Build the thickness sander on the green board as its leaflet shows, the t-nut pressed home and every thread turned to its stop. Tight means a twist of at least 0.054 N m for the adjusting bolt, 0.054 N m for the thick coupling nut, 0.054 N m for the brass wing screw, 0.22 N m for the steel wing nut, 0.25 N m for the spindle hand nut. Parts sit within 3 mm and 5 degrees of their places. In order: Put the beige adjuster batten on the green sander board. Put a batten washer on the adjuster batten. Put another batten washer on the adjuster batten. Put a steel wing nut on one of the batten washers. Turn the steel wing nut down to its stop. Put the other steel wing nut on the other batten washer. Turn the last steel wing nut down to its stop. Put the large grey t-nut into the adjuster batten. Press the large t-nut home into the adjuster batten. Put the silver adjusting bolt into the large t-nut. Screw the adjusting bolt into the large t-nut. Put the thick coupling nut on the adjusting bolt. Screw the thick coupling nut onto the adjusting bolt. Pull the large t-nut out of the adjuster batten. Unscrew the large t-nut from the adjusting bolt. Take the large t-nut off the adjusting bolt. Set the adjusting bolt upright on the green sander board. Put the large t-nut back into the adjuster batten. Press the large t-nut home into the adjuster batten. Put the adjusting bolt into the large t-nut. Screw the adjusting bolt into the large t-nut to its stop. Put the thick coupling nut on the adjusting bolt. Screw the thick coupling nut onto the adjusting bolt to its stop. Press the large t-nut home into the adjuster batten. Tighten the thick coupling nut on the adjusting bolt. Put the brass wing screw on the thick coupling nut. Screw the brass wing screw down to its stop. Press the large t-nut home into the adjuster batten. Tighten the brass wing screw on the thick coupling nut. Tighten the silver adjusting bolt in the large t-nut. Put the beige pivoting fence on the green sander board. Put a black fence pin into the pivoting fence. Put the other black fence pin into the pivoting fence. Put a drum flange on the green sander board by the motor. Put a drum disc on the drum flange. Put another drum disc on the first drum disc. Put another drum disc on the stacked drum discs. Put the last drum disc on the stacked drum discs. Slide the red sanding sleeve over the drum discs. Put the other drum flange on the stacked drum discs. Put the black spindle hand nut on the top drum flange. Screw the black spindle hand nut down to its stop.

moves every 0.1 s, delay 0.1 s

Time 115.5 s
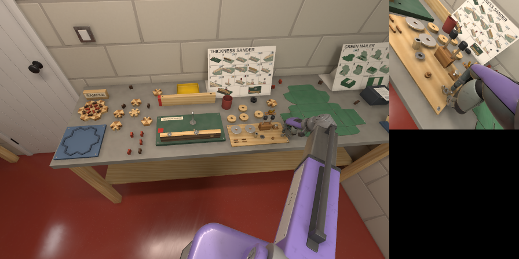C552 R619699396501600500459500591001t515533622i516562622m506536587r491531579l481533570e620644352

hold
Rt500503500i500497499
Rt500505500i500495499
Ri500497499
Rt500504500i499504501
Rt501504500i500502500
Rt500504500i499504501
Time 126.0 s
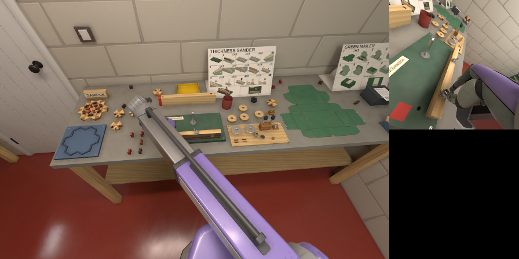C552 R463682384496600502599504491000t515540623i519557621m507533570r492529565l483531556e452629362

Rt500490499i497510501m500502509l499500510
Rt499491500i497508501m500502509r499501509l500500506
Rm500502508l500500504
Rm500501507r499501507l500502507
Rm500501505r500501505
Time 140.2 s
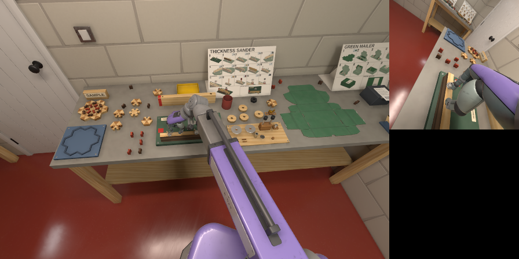C552 R470680386501600500401501512008t515527622i515564622m507536587r491531578l482532570e506627359

R480498507499437501500
R483504507499438500500i500502500
R488510507499441500500i500501500
R496510508499473500500
R502505508499514500500
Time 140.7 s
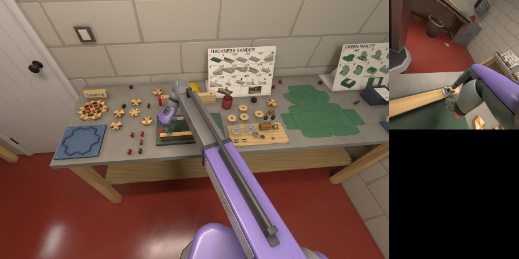C552 R462682390499600501439500421010t515527622i515568623m507536587r491531578l482532570e488629389

R509500505499541499500
R512500503500548500500
R514500500500550500500i500497500
R516500496501551500500i500496500
R516499491501551500500i500495500
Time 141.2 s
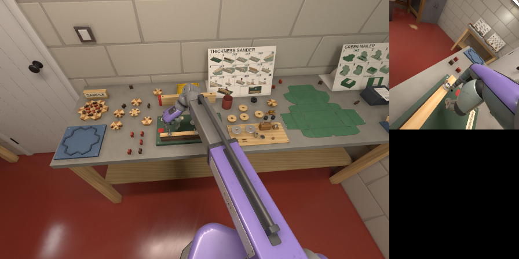C552 R466683392500600499402500479012t515527622i515571623m507536587r491531578l482532570e499630381

R514499486501549500500i500494500
R509499481501549500500
R504499479501547500500i501494499
R502494486501515500500i501494499
R502489497501474500500
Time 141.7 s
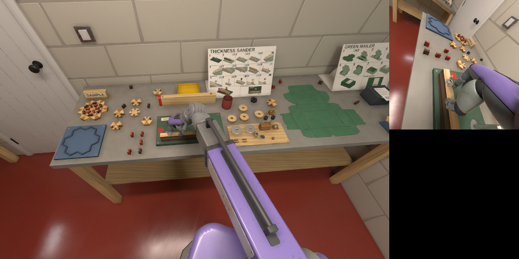C552 R471683385500600499417500556010t515527622i515569623m507536587r491531578l482532570e505630351

R497489507500447500500
R489494509500439500500i500501501
R482497508500437500500i499503501
R480498507499437500500i499504501
R483504507499438500500
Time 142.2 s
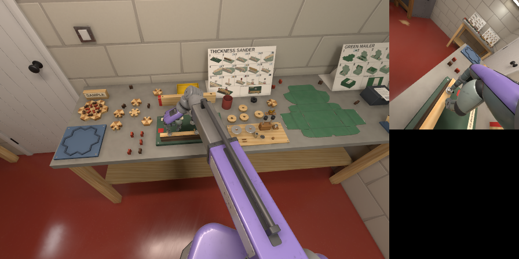C552 R466679388500600501405501469009t515527622i515566623m507536587r491531578l482532570e501627372

R488510507499441500500i500501500
R495510507499472500500
R501505507499514500500
R509501505499541499500
R513500504500549500500
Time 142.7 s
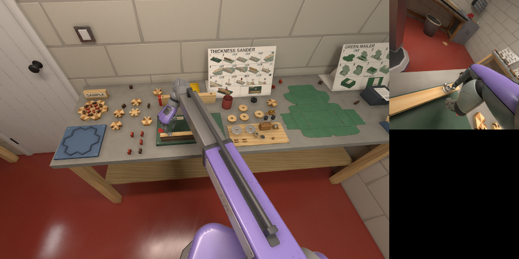C552 R463683392500600500425500433011t515527622i515571623m507536587r491531578l482532570e488630390

R515500501500550500500i500496500
R516500496500550500500i500495500
R515499490501550500500i500493500
R513499485501550500500
R509499481501550500500i501493500
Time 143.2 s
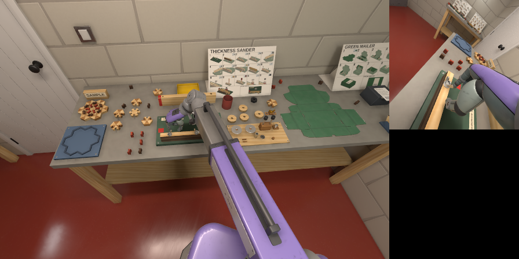C552 R469683390500600499401500513011t515527622i515571623m507536587r491531578l482532570e504630370

R504499479501548500500
R501499483501534500500i501494500
R500499491501515500500
hold
Ri500499500
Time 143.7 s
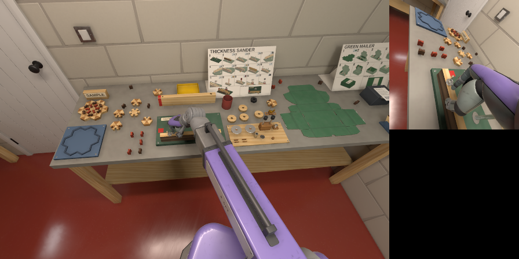C552 R471683384499600499423500564008t515527622i515564623m507536587r491531578l482532570e504630346

R500499499501500500500i500501500
Ri500502500
Ri500503500
R500497500500491499500i500503500
R502492503499470499500i499504500
R500489507499450500500i499505500
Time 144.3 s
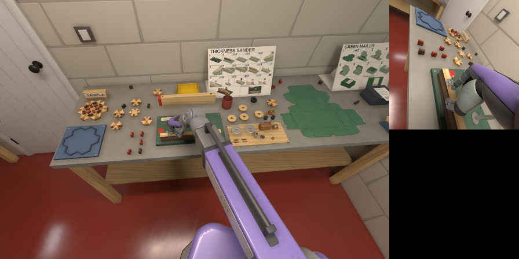C552 R471683384500600500421500561008t515527622i515564623m507536587r491531578l482532570e504630346

R493490509500440501500
R486495509500437501500i500501500
R481497508499437501500
R481501508499438500500
R486507507499438500500
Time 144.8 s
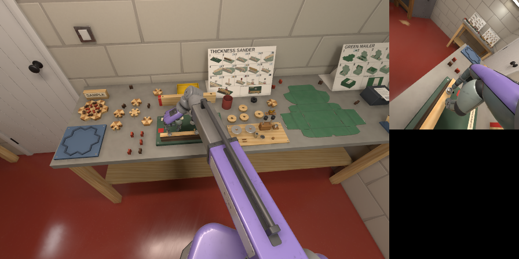C552 R466680388500600501405500469010t515527622i515568623m507536587r491531578l482532570e499627375

R492510507499454500500
R499507508499493500500
R506502507499529499500
R512499504499546500500
R512499503500543500500i500497500
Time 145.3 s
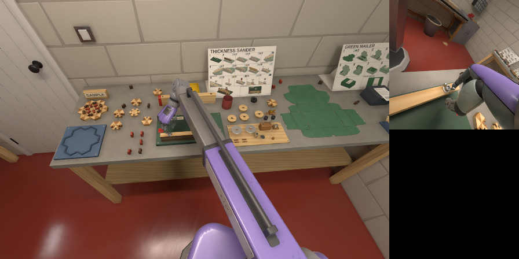C552 R463683392500600500426500433011t515527622i515571623m507536587r491531578l482532570e490630389

R508500502500526500500i500496500
Ri500494500
R502500501501502500500i500493500
R502499500i500493500
hold
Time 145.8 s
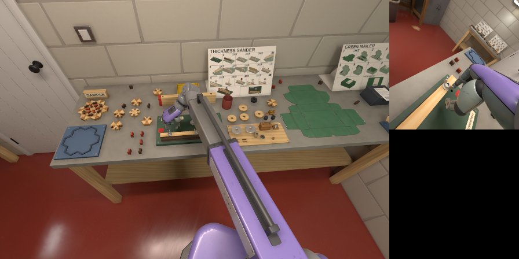C552 R465683393500600499406500467011t515527622i515570623m507536587r491531578l482532570e498630382

Ri500495500
hold
R503499499500503500500
R508499497500519500500
R512499495500534500500
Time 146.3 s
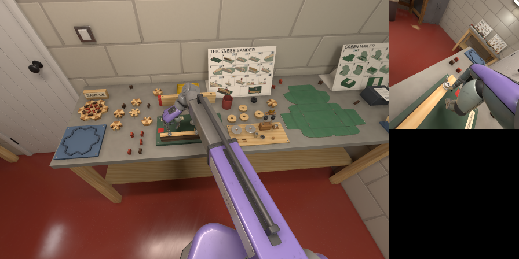C552 R466683393500600500405500468010t515527622i515568623m507536587r491531578l482532570e499630381

R511499495500528500500
R506499497501513500500i501496500
hold
hold
hold
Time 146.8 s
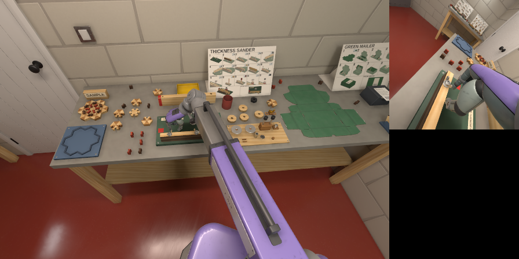C552 R469683392500600500400500501010t515527622i515567623m507536587r491531578l482532570e504630371

R505500492500519500500
R509500487500535500500
R508498487500529501500
Ri500498500
hold
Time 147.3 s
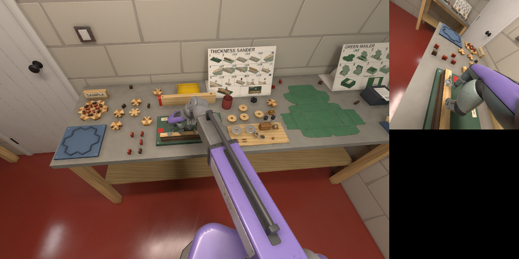C552 R471683388500600500405500532009t515527622i515567623m507536587r491531578l482532570e506630359

hold
R501499490500519499500i500499500
R501499483500535499500
R500498484501530500500i500500499
hold
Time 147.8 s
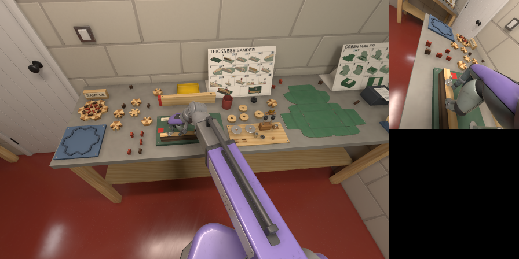C552 R471683385500600499416501555009t515527622i515567623m507536587r491531578l482532570e504630350

hold
Ri500498500
hold
hold
R501494502500476500500
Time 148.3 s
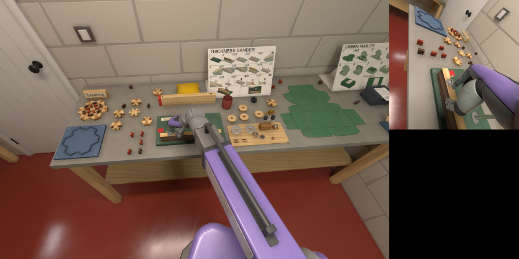C552 R471683384500600500423500564010t515527622i515568623m507536587r491531578l482532570e503630346

R501489505499453500500
R495488508499440501500
R488493508499438501500
R482497508499437501500i500501501
R480499508499438500500
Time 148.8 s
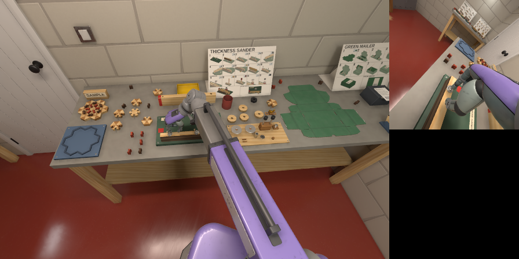C552 R468680387500600500401500486009t515527622i515566623m507536587r491531578l482532570e504627367

R484505507499438500500i500501500
R489510507499445500500
R497509507499482500500
R503504507499521500500
R511500505500544500500
